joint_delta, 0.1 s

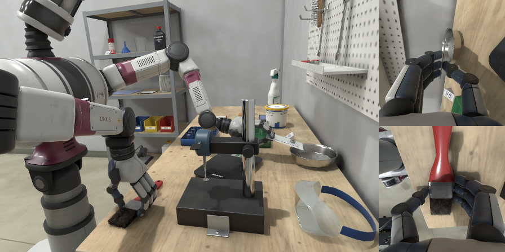R joints 105 35 68 134 -95 -69 100, 353 -98 19, 0 6 -100, 100 -4 0, 54, tips 0 -37 145, 23 34 147, 0 34 147, -23 32 146. L joints 117 35 23 104 -21 54 -27, 718 271 92, 97 -12 -20, -21 -2 -98, 0, tips 0 8 144, 23 -6 146, 0 -6 146, -23 -6 146. Torso joints 221. Camera 663 -597 387, -26 93 -27, 97 25 -7

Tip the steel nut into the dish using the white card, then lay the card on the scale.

R500501500500500500499518t500491500i500511500m500510500r500511501 L528480485491557427488500t500479489i500510495m500517491r500511495
